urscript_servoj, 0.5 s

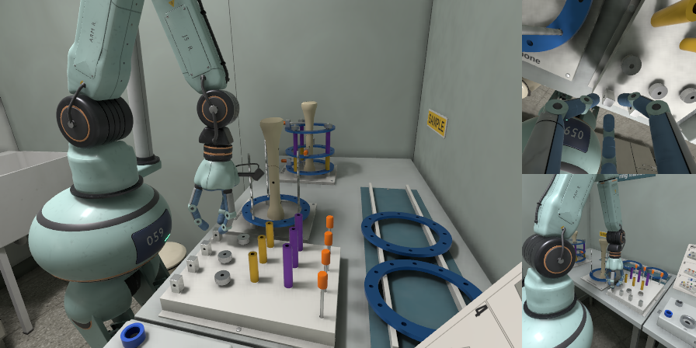R joints 1 17 140 -13 25 102, 285 -30 41, -10 -10 -99, -1 -100 10, 31, tips 0 -24 146, 20 12 147, -20 12 147. Torso joints 313. Base. Camera 560 -535 349, -29 90 -33, 96 29 -6
servoj([0.0173, 0.2961, 2.4349, -0.2303, 0.4366, 1.7813])
rq_move(199)
set_thumb([0.000, -0.024, 0.146])
set_index([0.020, 0.012, 0.147])
set_middle([-0.020, 0.012, 0.147])
set_torso([0.313])
set_base([0.000, 0.000, 0.0000])

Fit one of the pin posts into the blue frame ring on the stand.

servoj([0.0155, 0.3468, 2.4390, -0.2617, 0.3825, 1.8180])
set_middle([-0.021, 0.012, 0.147])
